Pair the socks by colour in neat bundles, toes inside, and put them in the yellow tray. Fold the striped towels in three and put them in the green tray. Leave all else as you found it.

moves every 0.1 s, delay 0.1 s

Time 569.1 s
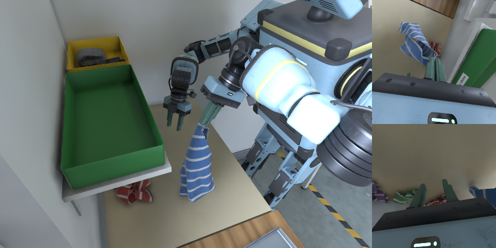C541 R489665432486596478583500445041e512617519 L513605371454587482419450468002e572565311

hold
hold
hold
hold
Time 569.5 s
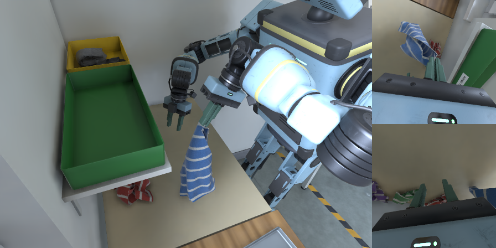C541 R489665432486596478583500445041e512617519 L513605371454587482419450468002e572565311

hold
hold
hold
hold
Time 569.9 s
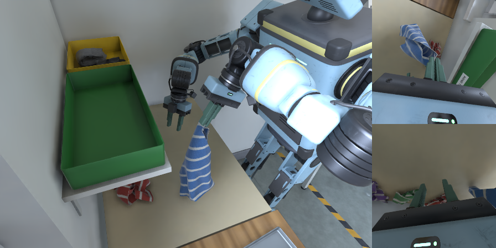C541 R489665432486596478583500445041e512617519 L513605371454587482419450468002e572565311

hold
hold
hold
hold
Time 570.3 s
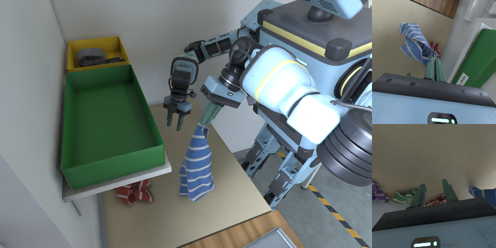C541 R489665432486596478583500445041e512617519 L513605371454587482419450468002e572565311

hold
hold
hold
hold
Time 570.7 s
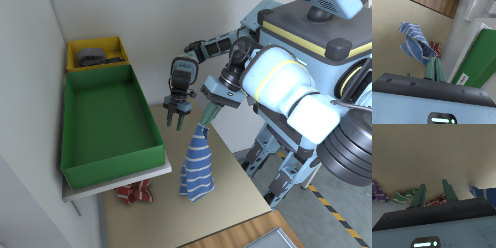C541 R489665432486596478583500445041e512617519 L513605371454587482419450468002e572565311

hold
hold
hold
hold
